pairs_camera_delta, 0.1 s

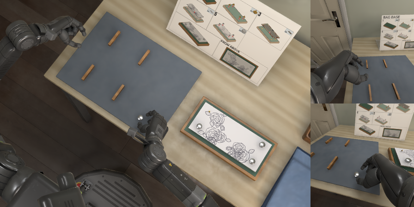R -39 58 1492, -44 -14 89, 64 -74 20, 17, tips 15 25 125, 15 69 125, 7 43 74, -10 40 66, -22 39 60. L -255 -220 1408, 53 40 75, -33 91 -25, 17, tips 15 -25 125, 15 -69 125, 6 -43 74, -10 -40 66, -21 -39 59. Base. Camera 1498, 1 -26 -97

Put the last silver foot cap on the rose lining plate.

R: position x=-9 y=-5 z=+13 grip=-1 thumb thumb_x=+0 thumb_y=+2 thumb_z=+0 index index_x=-1 index_y=-1 index_z=+0 middle middle_x=+0 middle_y=+0 middle_z=+0 ring ring_x=+0 ring_y=+0 ring_z=-1 little little_x=+1 little_y=+1 little_z=-1 | L: position x=+0 y=+0 z=+0 thumb thumb_x=+0 thumb_y=+0 thumb_z=+0 index index_x=+0 index_y=+0 index_z=+0 middle middle_x=+0 middle_y=+0 middle_z=-1 ring ring_x=+0 ring_y=+1 ring_z=+0 little little_x=+0 little_y=+0 little_z=+0 | base forward=+0 left=+0 turn_left=+0.0
